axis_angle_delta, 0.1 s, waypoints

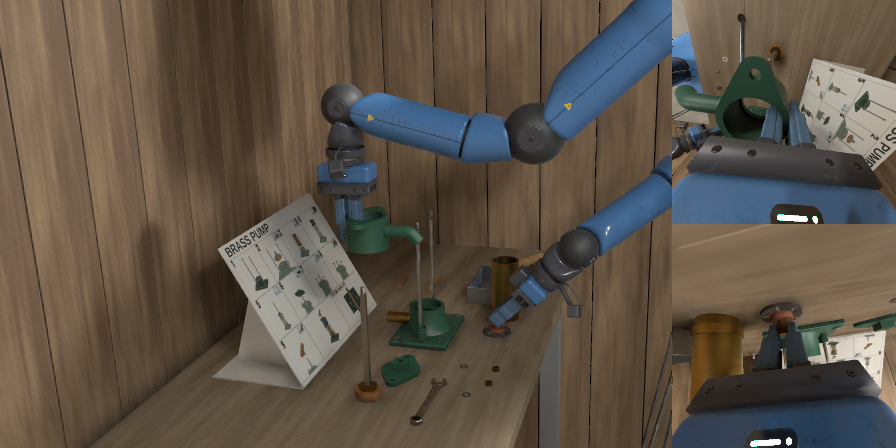R 451 -34 817, 71 0 -71, 0 100 0, 13. L 652 255 1075, 0 0 -100, 100 0 0, 11. Base. Camera 126 1576 1497, 37 -89 -27, -93 -37 -6

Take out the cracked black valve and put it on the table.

right position: 0.0 0.0 -0.4; rotation: -0.40 0.49 0.77 0.7; gripper: 3.1
left position: -0.1 0.0 0.4; rotation: 0.05 1.00 -0.01 0.6; gripper: 0.0
base: 0.0 0.0 0.0
